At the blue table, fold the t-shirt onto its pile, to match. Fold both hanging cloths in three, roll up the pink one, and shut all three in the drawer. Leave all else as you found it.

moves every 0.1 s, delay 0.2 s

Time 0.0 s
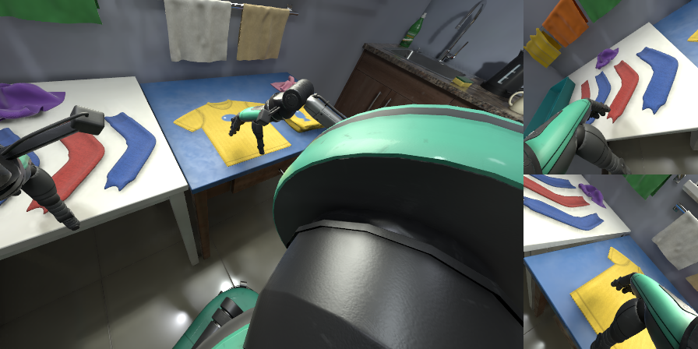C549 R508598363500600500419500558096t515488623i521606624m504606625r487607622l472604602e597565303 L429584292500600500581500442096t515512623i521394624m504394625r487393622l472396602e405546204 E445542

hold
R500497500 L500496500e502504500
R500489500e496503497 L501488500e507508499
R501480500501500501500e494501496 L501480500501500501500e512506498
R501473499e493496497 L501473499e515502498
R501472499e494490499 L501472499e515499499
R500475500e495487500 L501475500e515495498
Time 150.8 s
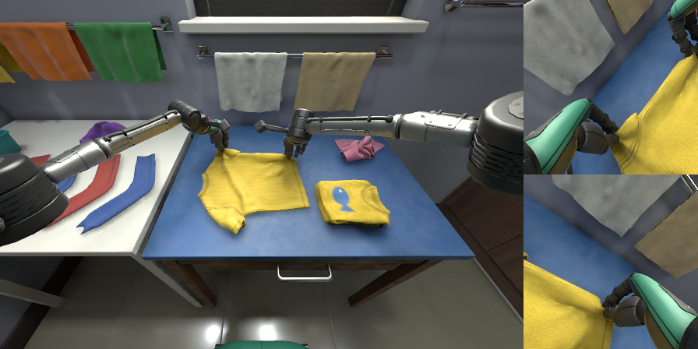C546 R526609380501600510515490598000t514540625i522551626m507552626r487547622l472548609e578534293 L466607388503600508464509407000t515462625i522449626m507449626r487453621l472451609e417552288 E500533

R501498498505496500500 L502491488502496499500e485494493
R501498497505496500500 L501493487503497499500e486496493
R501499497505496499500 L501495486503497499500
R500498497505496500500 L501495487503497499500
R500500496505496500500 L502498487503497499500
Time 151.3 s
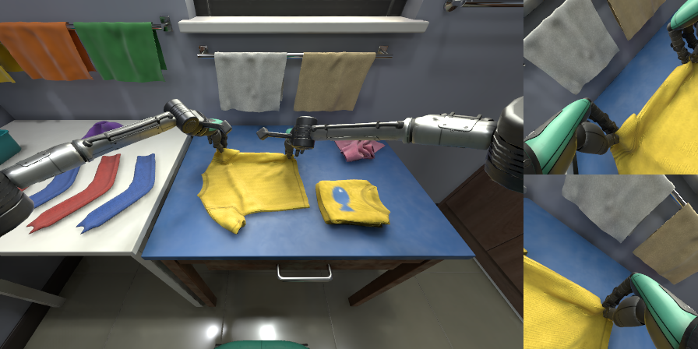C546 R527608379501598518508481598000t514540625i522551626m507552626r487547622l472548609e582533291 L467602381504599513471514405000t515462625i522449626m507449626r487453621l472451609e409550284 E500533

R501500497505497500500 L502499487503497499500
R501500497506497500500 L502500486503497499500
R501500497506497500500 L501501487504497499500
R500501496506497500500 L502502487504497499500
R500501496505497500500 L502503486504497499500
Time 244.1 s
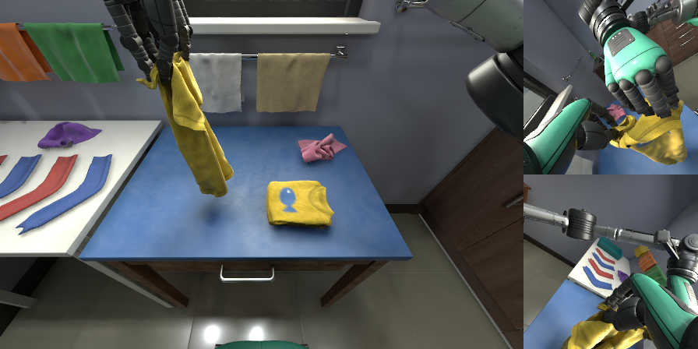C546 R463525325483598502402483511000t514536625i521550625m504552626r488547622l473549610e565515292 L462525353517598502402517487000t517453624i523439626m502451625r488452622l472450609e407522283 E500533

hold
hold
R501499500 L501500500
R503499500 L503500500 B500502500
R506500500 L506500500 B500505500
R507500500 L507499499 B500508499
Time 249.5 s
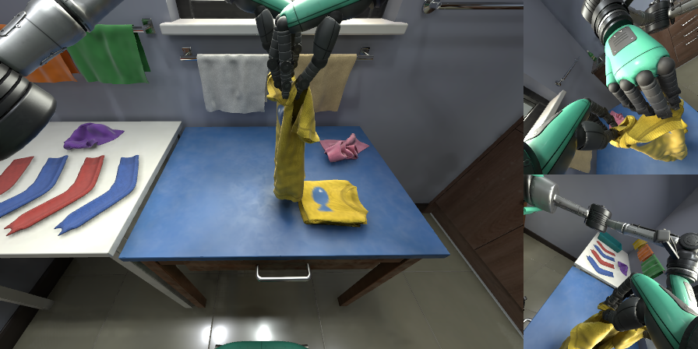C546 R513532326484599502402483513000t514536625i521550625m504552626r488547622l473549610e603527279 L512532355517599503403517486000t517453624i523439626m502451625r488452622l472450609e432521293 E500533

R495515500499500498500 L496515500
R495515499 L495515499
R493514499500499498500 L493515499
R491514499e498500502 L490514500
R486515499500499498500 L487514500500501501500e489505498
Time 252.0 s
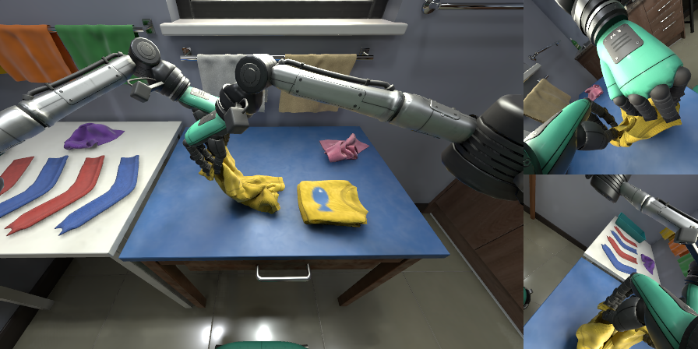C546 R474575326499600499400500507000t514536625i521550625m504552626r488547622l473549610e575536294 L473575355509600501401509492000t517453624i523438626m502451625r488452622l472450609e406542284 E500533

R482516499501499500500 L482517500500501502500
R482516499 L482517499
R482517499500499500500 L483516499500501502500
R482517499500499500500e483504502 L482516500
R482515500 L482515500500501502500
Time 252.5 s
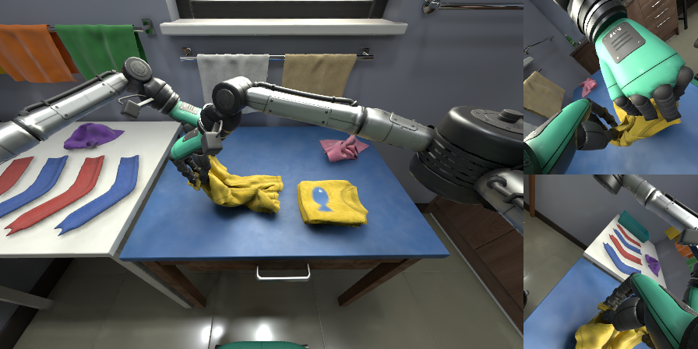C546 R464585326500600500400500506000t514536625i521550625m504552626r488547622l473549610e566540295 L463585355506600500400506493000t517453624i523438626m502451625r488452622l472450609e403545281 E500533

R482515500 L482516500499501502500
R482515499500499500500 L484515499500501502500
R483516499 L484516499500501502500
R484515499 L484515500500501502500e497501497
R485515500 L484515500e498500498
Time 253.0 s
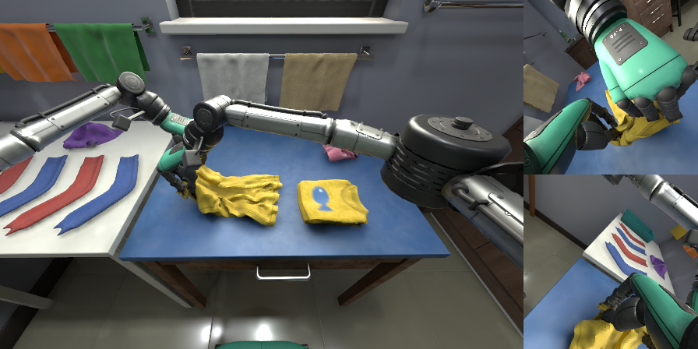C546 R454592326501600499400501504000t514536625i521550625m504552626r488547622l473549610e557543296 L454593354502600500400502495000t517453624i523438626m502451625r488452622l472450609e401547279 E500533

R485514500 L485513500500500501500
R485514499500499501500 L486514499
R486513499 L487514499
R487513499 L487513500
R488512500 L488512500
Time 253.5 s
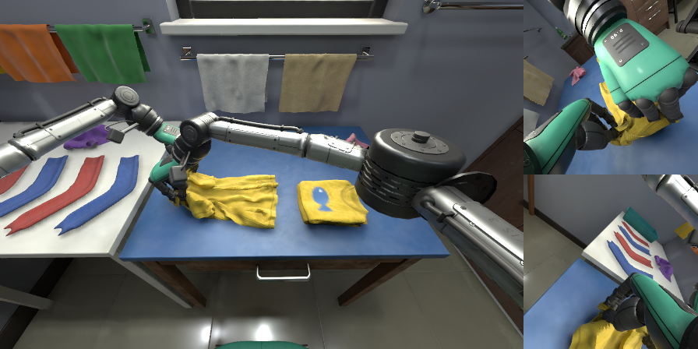C546 R447600326500600499400500503000t514536625i521550625m504552626r488547622l473549610e548547295 L446601355500600500400500496000t517453624i523438626m502451625r488452622l472450609e399549278 E500533

R489512500 L489512500
R490512499 L489511500
R490511499 L490511500
R491511500 L490511499
R491511500 L491510499
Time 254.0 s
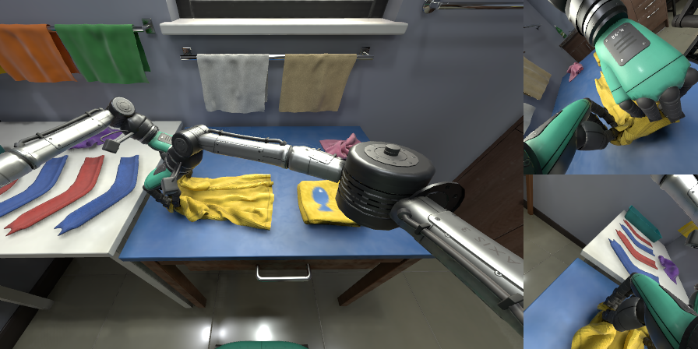C546 R441607325500600499400500503000t514536625i521550625m504552626r488547622l473549610e541551293 L440607355500600500400500496000t517453624i523438626m502451625r488452622l472450609e399551277 E500533

R492510500 L492509500
R494505499 L495506500
hold
hold
hold
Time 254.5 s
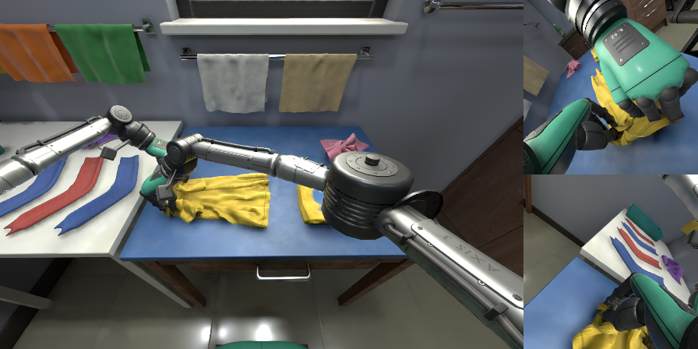C546 R437611326500600500400500503000t514536625i521550625m504552626r488547622l473549610e536553291 L436611355500600500400500496000t517453624i523438626m502451625r488452622l472450609e399553276 E500533

hold
R500502499 L500501500
R499505499 L500502500
R499507498 L499504500
R499507498 L499504500
R499506498 L499504500
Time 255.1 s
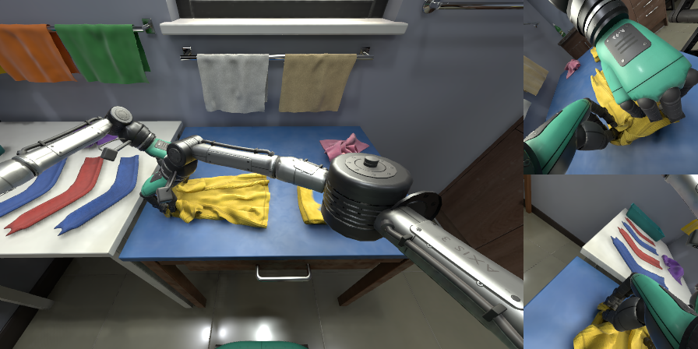C546 R437613325500600500400500503000t514536625i521550625m504552626r488547622l473549610e536554291 L436612355500600500400500496000t517453624i523438626m502451625r488452622l472450609e399553276 E500533

R499505498 L500503500
hold
hold
R500500500
hold
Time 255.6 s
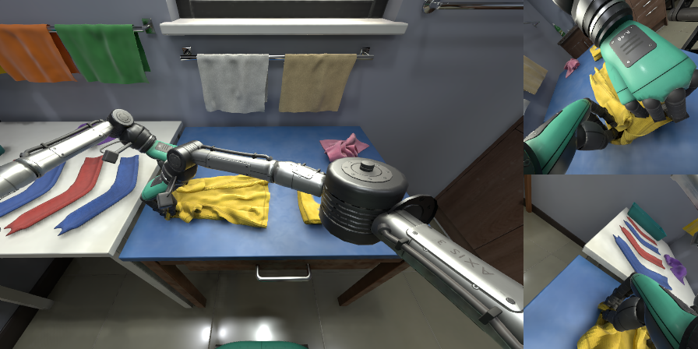C546 R436615325500600500400500503000t514536625i521550625m504552626r488547622l473549610e535555290 L436614355500600500400500496000t517453624i523438626m502451625r488452622l472450609e399554276 E500533

hold
hold
hold
R499501500
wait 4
R499500499t505536483i498481491m500491495r500503500l499502500
R498500499t503517493i499497498m500502498r500508500l499508501
R497500499t501494499i500514500m500515500r499517501l498521501
R497500500t501485500i500519500m501519500r500519500l500519500
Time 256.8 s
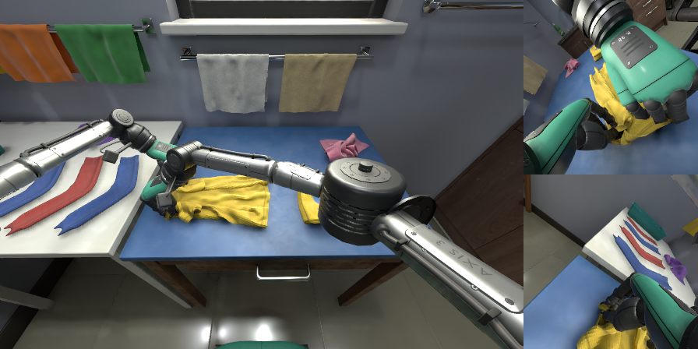C546 R436615324500600500400500503000t514536625i521550626m503552626r488548622l472550610e534555290 L436614355500600500400500496000t517453624i523438626m502451625r488452622l472450609e399554276 E500533

R497499500t501482501i500519500m500515500r501513500l501515499
R497499500i500511499r501509499
R497499500t500496500i500503500r500505500l501504499
R497500500
R497500500t500501500
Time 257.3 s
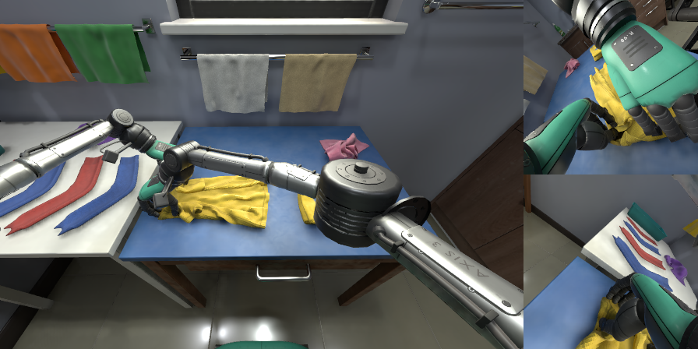C546 R434615324500600500400500503036t515521625i521572625m504572625r488570622l472573610e533555289 L436614355500600500400500496000t517453624i523438626m502451625r488452622l472450609e399554276 E500533

R497500499
R498499499
R498499499
hold
R499500500
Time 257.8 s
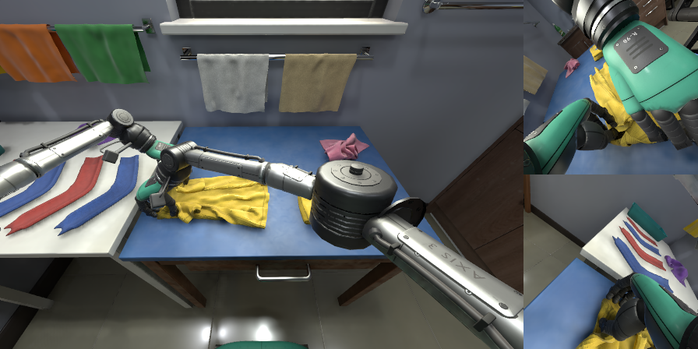C546 R433615324500600500400500503035t515522625i521571626m504572625r488571622l473574609e531555289 L436614355500600500400500496000t517453624i523438626m502451625r488452622l472450609e399554276 E500533

hold
hold
hold
R500491499e503492504
R501483498e505487506
R502478498500501500500e507487506
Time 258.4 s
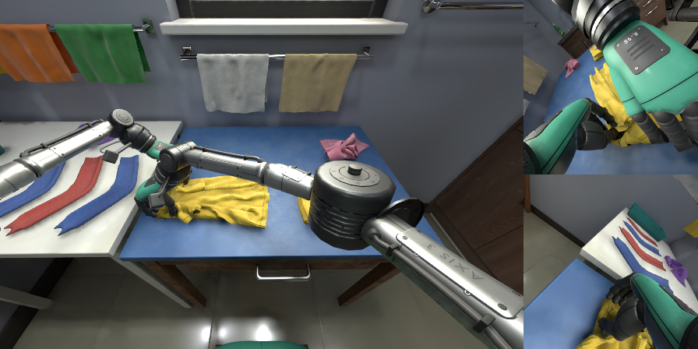C546 R433615324500600500400500503035t515522625i521571626m504572625r488571622l473574609e530555288 L436614355500600500400500496000t517453624i523438626m502451625r488452622l472450609e399554276 E500533

R502479497
R502482497500502500500
R502484498
R503487498500502500500
R504490497
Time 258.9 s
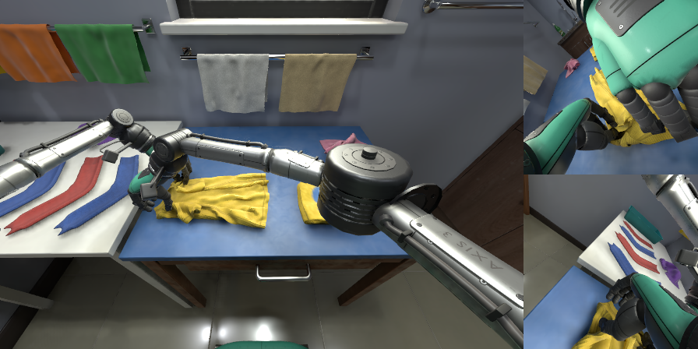C546 R433606323500600500400500505035t515522625i521571626m504572625r488571622l473574609e534550291 L436614355500600500400500496000t517453624i523438626m502451625r488452622l472450609e399554276 E500533

R507492498500503500500
R510494498500504500500
R516496498500505500500
R521496497500506500500
R527495497500508499500e531488507
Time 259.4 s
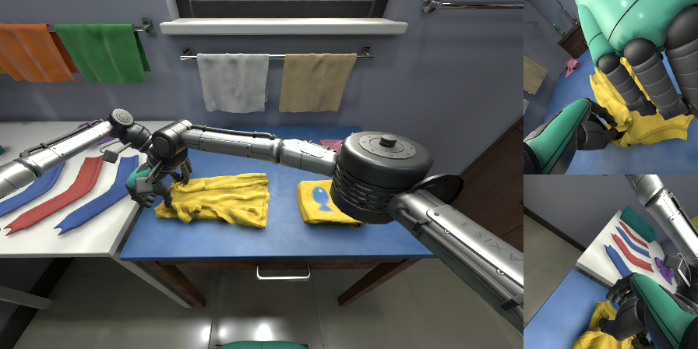C546 R436601322500600500400500509035t515522625i521571626m504572625r488571622l473574609e539547293 L436614355500600500400500496000t517453624i523438626m502451625r488452622l472450609e399554276 E500533

R530496497499510499500e534486505 L500500499
R534497497499511500500
R536497498500511500500
R539497498500512500500
R539498498499512499500 L500500500
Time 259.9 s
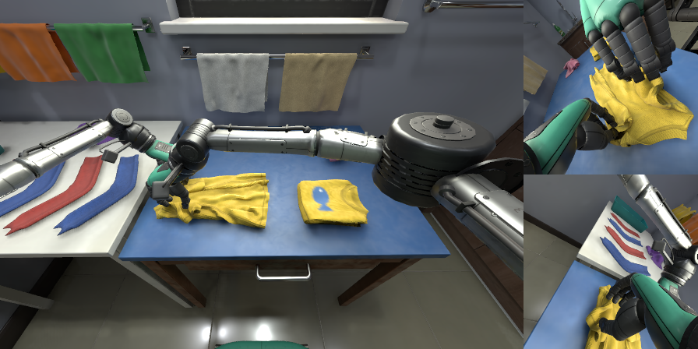C546 R450599321500600500403500524035t515522625i521571626m504572625r488572622l473574609e555542296 L436613354500600500400500496000t517453624i523438626m502451625r488452622l472450609e399554276 E500533

R539498498499512499500e536490495
R538498498500511499500
R536498498500511499500
R534499498500511500500
R530500498500510500500
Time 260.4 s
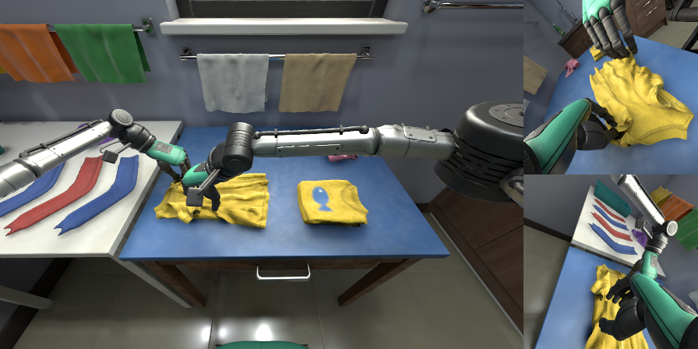C546 R467598320500600500409500542035t515522625i521571626m504572625r488572622l473574609e574537294 L436614355500600500400500496000t517453624i523438626m502451625r488452622l472450609e399554276 E500533

R526500499499508499500
R522501499499507499500e517496493
R520501500500507499500
R519503499500506500500
R518505499500506500500
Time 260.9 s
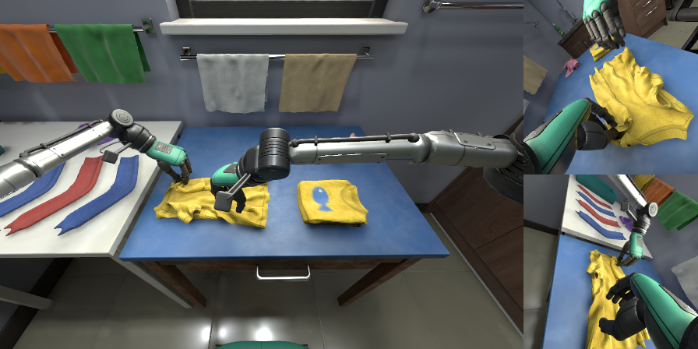C546 R484598319500600500419500558035t515522625i521571626m504572625r488572622l473574609e587537290 L436614355500600500400500496000t517453624i523438626m502451625r488452622l472450609e399554276 E500533

R517507499500506500500
R516508499500506499500
R515510499500505499500
R514511499500505500500
R514512499500505500500
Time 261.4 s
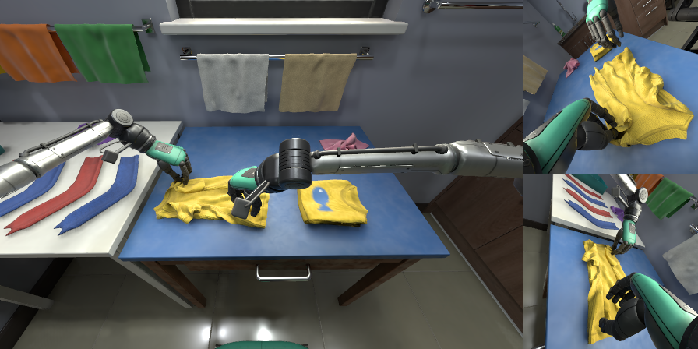C546 R493601318500600500425500567035t515522625i521571626m504572625r488572622l473574609e594538286 L436614355500600500400500496000t517453624i523438626m502451625r488452622l472450609e399554276 E500533

R513512499500505500500
R511513500500504500500
R509513500500504500500
R506509500e501500499
Re500497500
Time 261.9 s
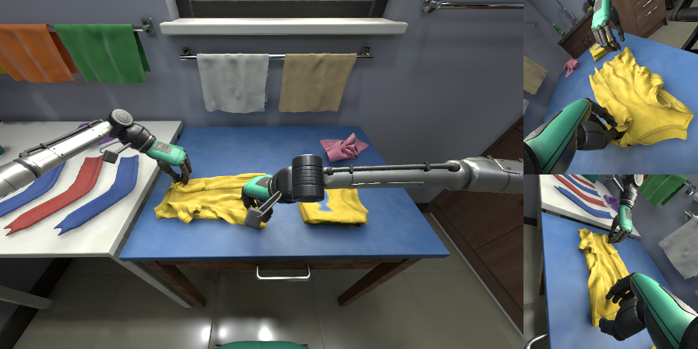C546 R499606318500600500431500572035t515522625i521571626m504572625r488572622l473574609e599541283 L436614355500600500400500496000t517453624i523438626m502451625r488452622l472450609e399554276 E500533

hold
hold
hold
R499502500
R498504500
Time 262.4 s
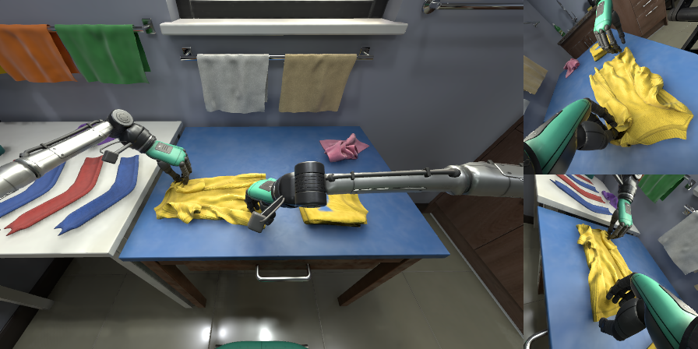C546 R501609318500600500433500574035t515522625i521571626m504572625r488572622l473574609e599542282 L436614355500600500400500496000t517453624i523438626m502451625r488452622l472450609e399554276 E500533

R497506500
R497507501
R497508501
R497508500
R497508500
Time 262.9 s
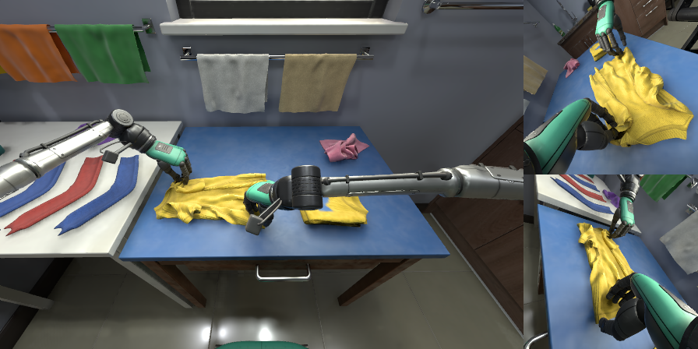C546 R500612319500600500433500574035t515522625i521571626m504572625r488572622l473574609e598543283 L436614355500600500400500496000t517453624i523438626m502451625r488452622l472450609e399554276 E500533

R497507500
R497507501
R498506501
hold
hold
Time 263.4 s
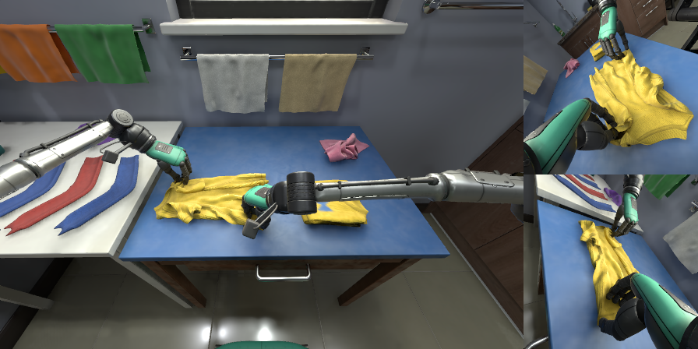C546 R498616319500600500433500574035t515522625i521571626m504572625r488572622l473574609e596545284 L436614355500600500400500496000t517453624i523438626m502451625r488452622l472450609e399554276 E500533

hold
Rt500506500i500494500m500495500r500494500l500495500
R500502499
Rt500506500i500493500m500495500r500494500l500495500
Rt500506500i500493500m500495500r500494500l500495500
R501502499i500493500m500495500r500494500l500495500
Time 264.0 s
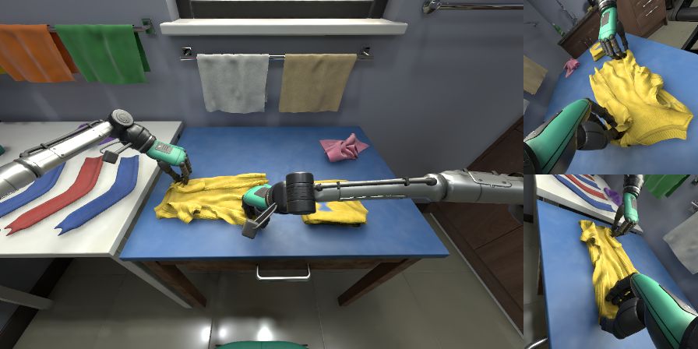C546 R498616319500600500433500574026t515526625i521566626m504567625r488566622l473570609e596546284 L436614355500600500400500496000t517453624i523438626m502451625r488452622l472450609e399554276 E500533

Rt501505500i500493499m500495500r500494500l500495500
Rt501506500i500492499m500495500r500494500l500495500
R501502499500500500500t500506500i500493500m500495500r500494500l500495500
Rt500506500i500495500m500495500r500494499l500495500
Rt500506499i500494499m500495500r500494499l500495500
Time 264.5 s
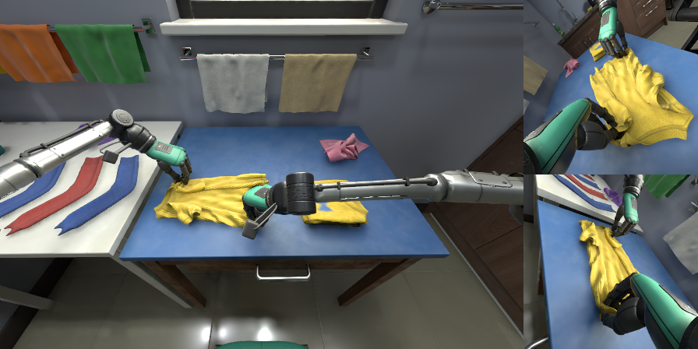C546 R498616319500600500433500574011t515532625i521556626m504560625r488557622l472562609e596546284 L436614355500600500400500496000t517453624i523438626m502451625r488452622l472450609e399554276 E500533

Rt500507499i500493498m500495500r500494500l500495500
Rm500495500r500495500l500495500
R500502500t500502500m500494500l500495500
Rt500502499i500499499m500493499l500495500
Rt500504499m500495499r500499500l501496500
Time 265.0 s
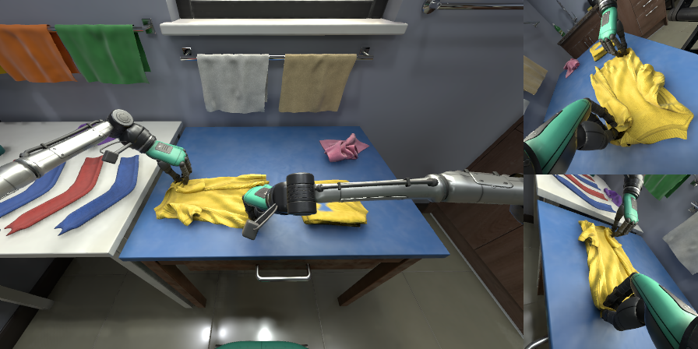C546 R498616319500600501433499574002t515536625i521552626m504554626r487548622l472554609e596546284 L436614355500600500400500496000t517453624i523438626m502451625r488452622l472450609e399554276 E500533

R501503499t502519494i499491497m501496497
Rt504532486i498483493m501493495
Rt505541478i497477489m501490493
Ri497478489
Rt505540479m502488494
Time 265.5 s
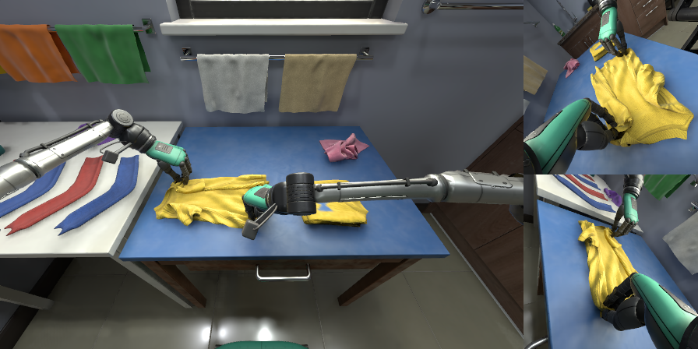C546 R498616319500600501433499574000t515537625i522552626m503552626r487547622l473549609e596546284 L436614355500600500400500496000t517453624i523438626m502451625r488452622l472450609e399554276 E500533

R501502499
hold
R501503498
R501503498
R502503498
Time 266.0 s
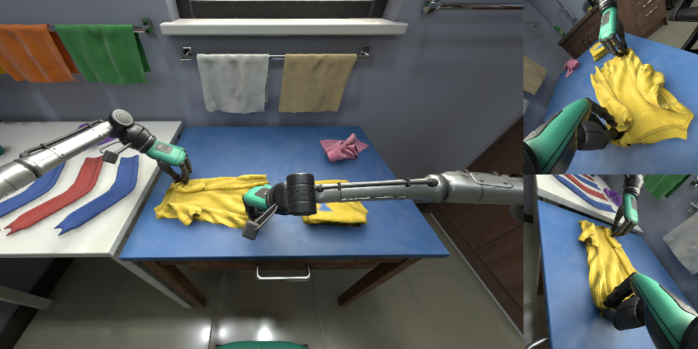C546 R498616319500600501433499574000t515538625i522552626m504553626r487547622l473549609e596546284 L436614355500600500400500496000t517453624i523438626m502451625r488452622l472450609e399554276 E500533

R502503498
hold
R502503498
hold
R502503498
R502503498
R502503498
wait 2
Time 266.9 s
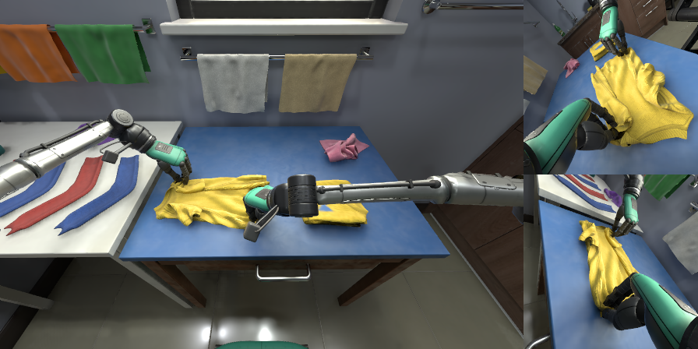C546 R499616318499600501433499574000t515538625i521552626m504553626r487547622l473549609e597546283 L436614355500600500400500496000t517453624i523438626m502451625r488452622l472450609e399554276 E500533

R503500496
R505496494
R506494493
R505493494499500500500
R504495493t505540479i497477489m501486493
R503497493
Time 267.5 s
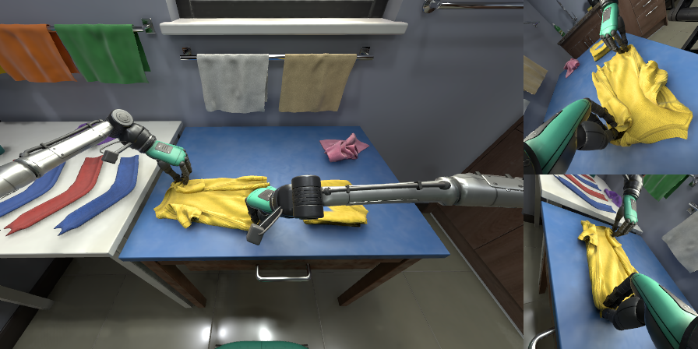C546 R500615316500600501433499574000t515538625i521552626m504553626r487547622l473549609e599545282 L436614355500600500400500496000t517453624i523438626m502451625r488452622l472450609e399554276 E500533

R503498493
R503499493
R503499493
R502499493
R502499493
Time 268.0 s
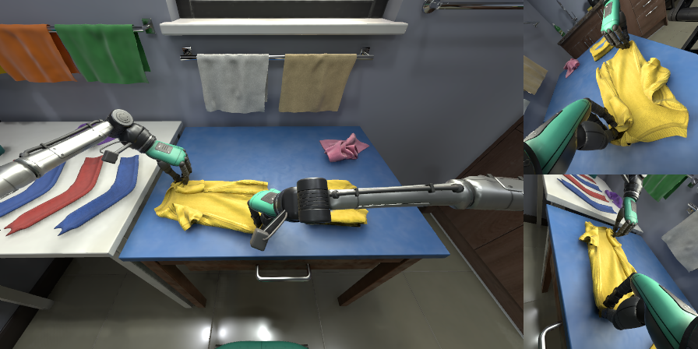C546 R502613312500600500433500574000t516538625i522552626m509553626r487547622l473549609e601545281 L436614355500600500400500496000t517453624i523438626m502451625r488452622l472450609e399554276 E500533

R502500493
hold
hold
hold
hold
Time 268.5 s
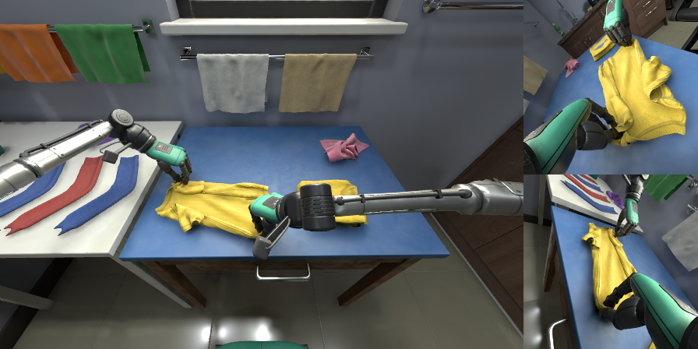C546 R503613310500600500433500574000t516538625i522552626m509553626r487547622l473549609e602545279 L436614355500600500400500496000t517453624i523438626m502451625r488452622l472450609e399554276 E500533

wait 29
R499495501500500499500e498494503
R498491502499500499500e497491504
R498489504499501499500
R498490504499501499500
R498492505499501498500
R499493506498501498500
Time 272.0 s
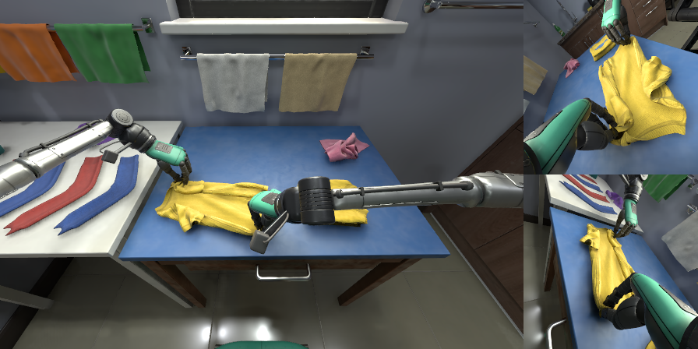C546 R503610310501600499433501575000t516538625i522552626m509553626r487547622l473549609e601543280 L436614354500600500400500496000t517453624i523438626m502451625r488452622l472450609e399554276 E500533

R499495507498502499500
R499497507498502499500
R500500507498502498500
R500501509498502498500
R501503511498503498500
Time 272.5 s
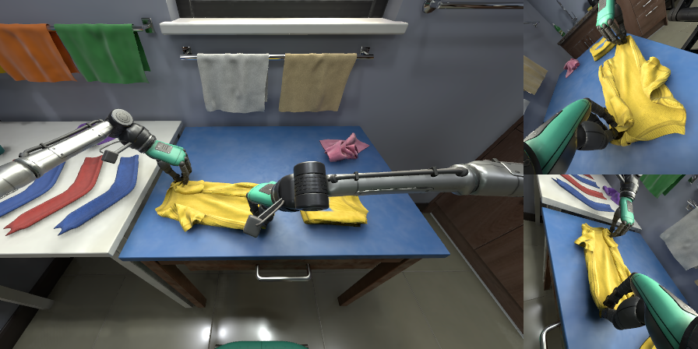C546 R502607313503600496435505576000t516538625i522552626m509553626r487547622l473549609e599541282 L436614355500600500400500496000t517453624i523438626m502451625r488452622l472450609e399554276 E500533

R501504512497504498500m496487493
R501505512497504498500
R501505512497504498500
R501505511498503498500
R501505510
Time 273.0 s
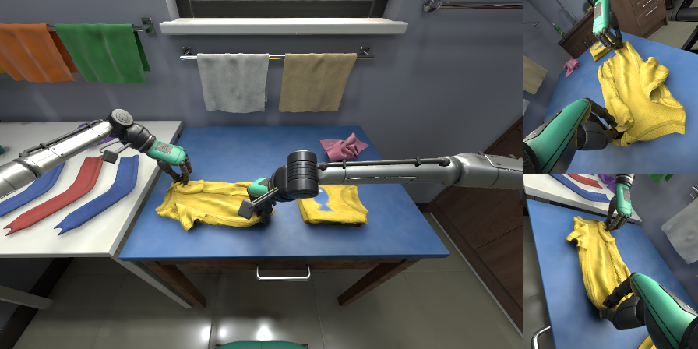C546 R503609319506599491440511579000t516538625i522552626m507553626r487547622l473549609e596541284 L436614355500600500400500496000t517453624i523438626m502451625r488452622l472450609e399554276 E500533

R501506508
R501506506501501501500
R501505504503501502500e502501499
R501504504504500502500
R501503502503500502500
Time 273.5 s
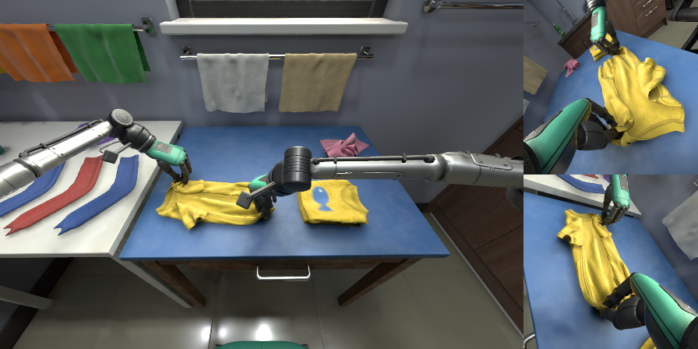C546 R503612323508599489442514581000t516538625i522552626m506553626r487547622l473549609e594542286 L436614355500600500400500496000t517453624i523438626m502451625r488452622l472450609e399554276 E500533

R501501500501500501500
hold
hold
hold
R499500501t504536482i497480491m499489494r500502500l499502500
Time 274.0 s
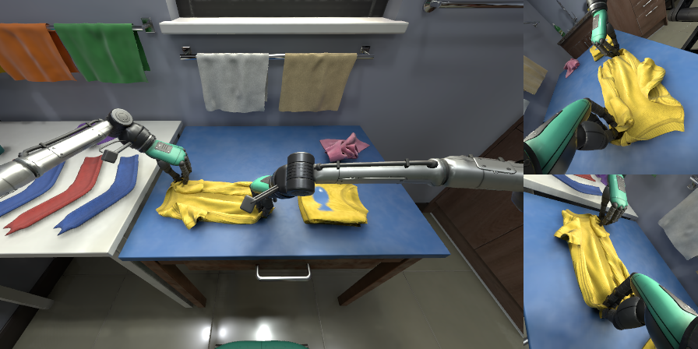C546 R503613324505600493442509581000t515538625i522552626m506553626r487547622l473549609e595542285 L436613354500600500400500496000t517453624i523438626m502451625r488452622l472450609e399554276 E500533

R499500502t502517492i499498498m498500497r499511501l498508501
R499500503t500495498i499512499m498512499r499515501l498519501
R499499503501500501500t500485500i499516500m499515500r500517500l500520500
R498499503t500481501i499518499m500515500r501510499l501513499
R498499503t499488501i500510500m500507500r501509499l502507499
R498499504501500500500t500497500i500503500
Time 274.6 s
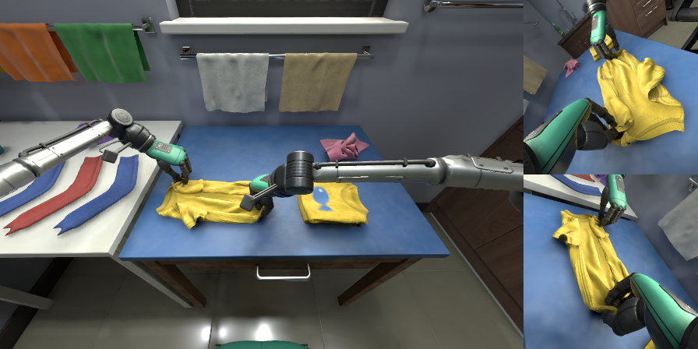C546 R503613325505600493442508581013t516534623i521561625m504563625r487562622l471566610e595542285 L436613354500600500400500496000t517453624i523438626m502451625r488452622l472450609e399554276 E500533

R498499504i500499500
R498499503501500501500t500501500
R499499503
R499500502
R499500502501500500500
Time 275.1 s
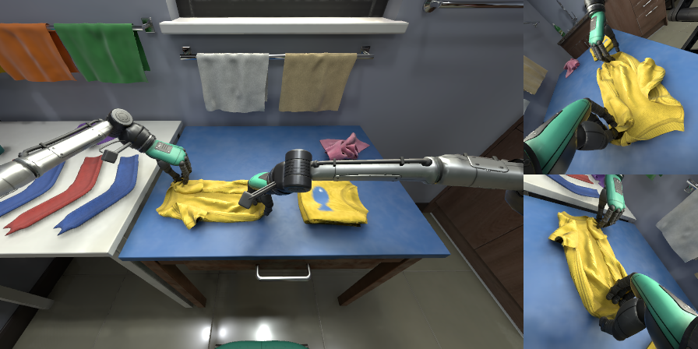C546 R502613327503600495442506581032t515523624i521570625m504570625r488571621l473573609e594543286 L436613354500600500400500496000t517453624i523438626m502451625r488452622l472450609e399554276 E500533

hold
hold
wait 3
R501494501501500501500
R502489502502499502500
R502485503503498502500
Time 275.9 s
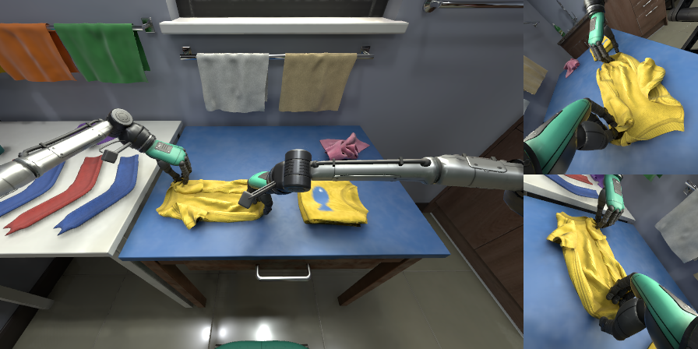C546 R502613328503600496442505581032t515523624i521570625m504570625r488571621l473573609e594543286 L436613354500600500400500496000t517453624i523438626m502451625r488452622l472450609e399554276 E500533

R501485502502498502500
R500485501502497501500
R500485500501497501500
R500484500501495500500e502489499
R499483500500494500500
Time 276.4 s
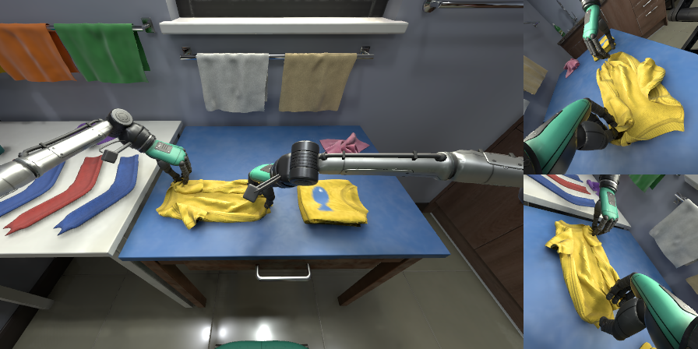C546 R502607329500600499440501580032t515523624i521570625m504570625r488571621l473573609e596541284 L436613354500600500400500496000t517453624i523438626m502451625r488452622l472450609e399554276 E500533

R497482499500493500500
R496482498500492500500
R495481497500490500500
R494481497500488500500
R493480497500487501500
